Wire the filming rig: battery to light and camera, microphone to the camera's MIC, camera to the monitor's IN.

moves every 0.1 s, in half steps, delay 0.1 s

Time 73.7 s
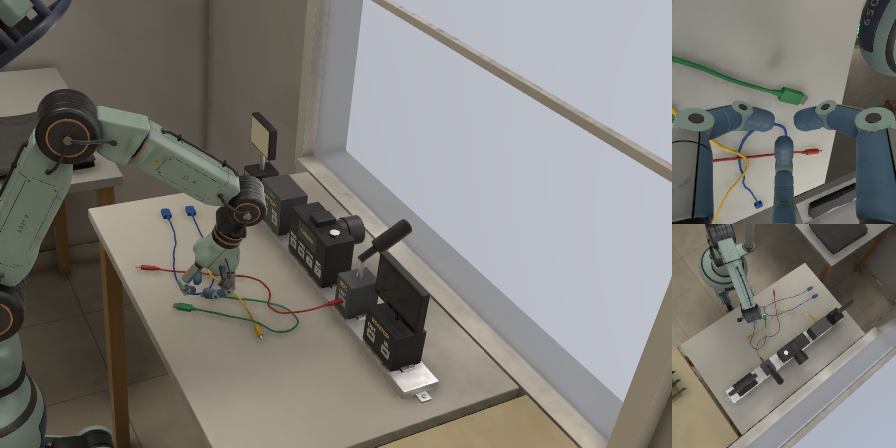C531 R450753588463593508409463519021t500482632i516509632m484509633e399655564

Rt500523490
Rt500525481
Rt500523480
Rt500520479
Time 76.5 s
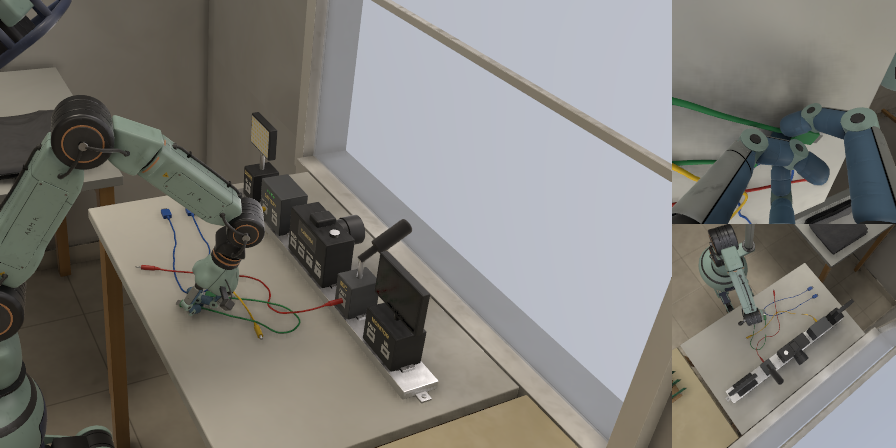C531 R450765587463593506408463514014t500528600i508501628m492501628e405658566

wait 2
R502488500
R502472500500502500500
R504454506498510496500
R507446514496522492500
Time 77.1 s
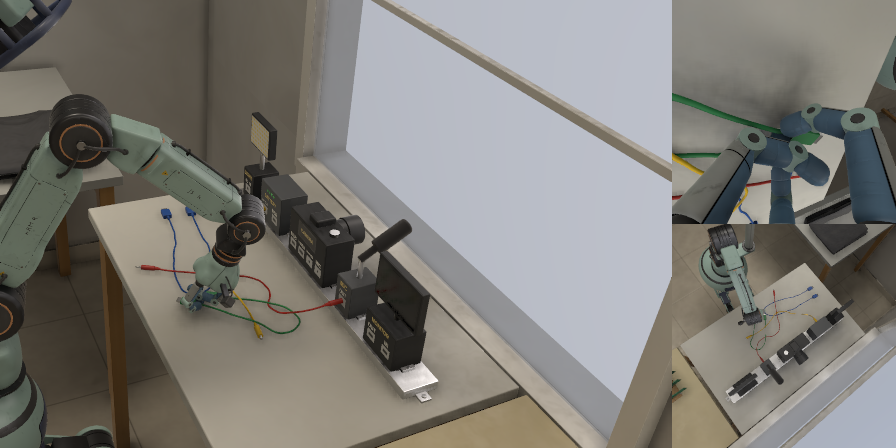C531 R450763587463593506408462515014t500528600i508501628m492501628e403657565

R513458521494536490500
R517478527493546488500
R519488531495552488500
R517492531497552488500
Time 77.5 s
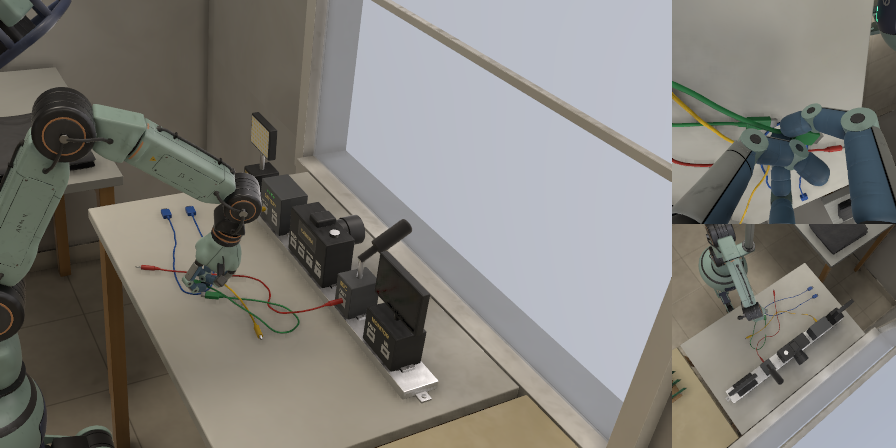C531 R453754591472596510412471539014t500528600i508501628m492501628e397654564

R519494529499554488500
R519494531499554488500
R519494531500554490500
R519494531502552492500
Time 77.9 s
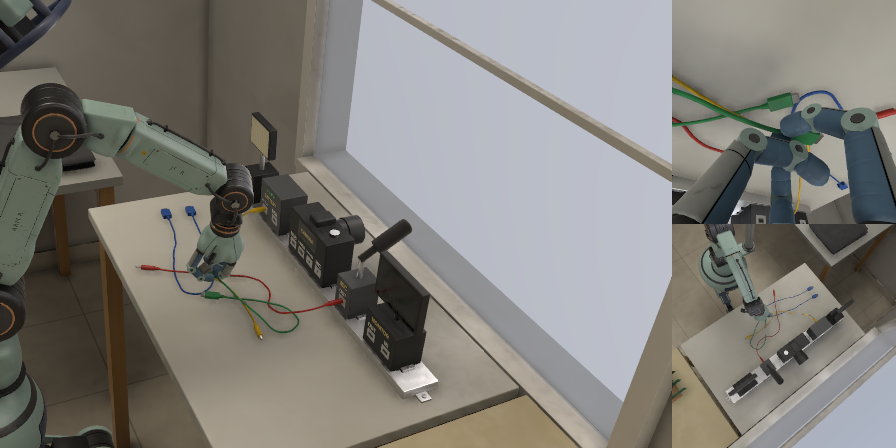C531 R458753598487598516433479571014t500528600i508501628m492501628e393652563

R519494531504552492500
R519496531504554492500
R519496531506554494500
R519496531506554496500
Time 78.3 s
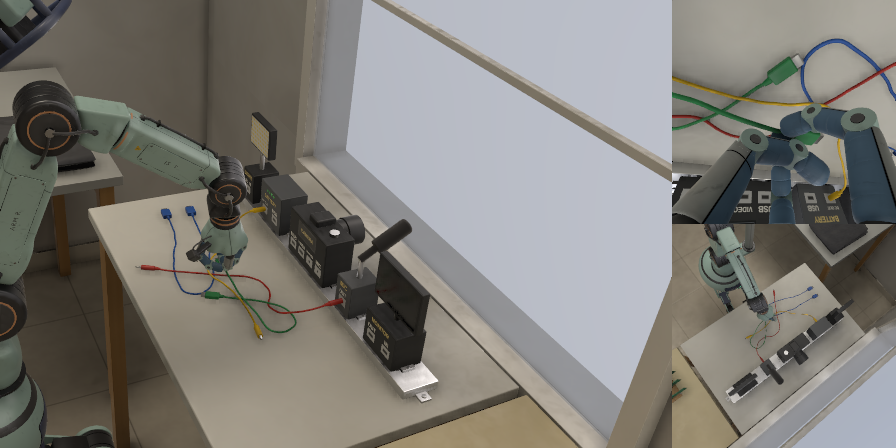C531 R462752605500598521464481591014t500528600i508501628m492501628e391652563

R519498531506554498500
R519498533508554500500
R521498533508554500500
R521500533508554500500
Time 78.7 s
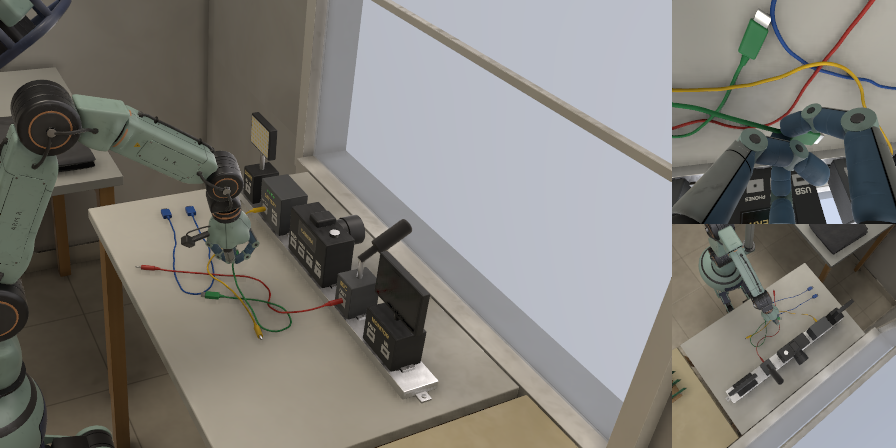C531 R467751612510597523503477597014t500528600i508501628m492501628e391652564

R519502531508554502500
R519502531508554502500
R521500533510554502500
R521500533512554503500
